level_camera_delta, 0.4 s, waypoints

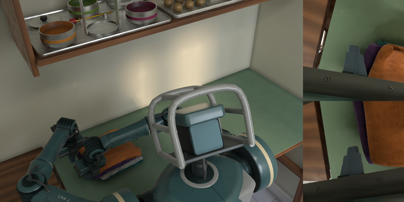R -293 1014 889, -28 94 19, 78 11 61, 0. L -372 1013 984, -11 98 15, 79 -1 61, 0. Base. Camera 1075, -2 59 80, 100 4 0

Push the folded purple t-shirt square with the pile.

R501504501500500500500 L501504501501500500500 B500500500
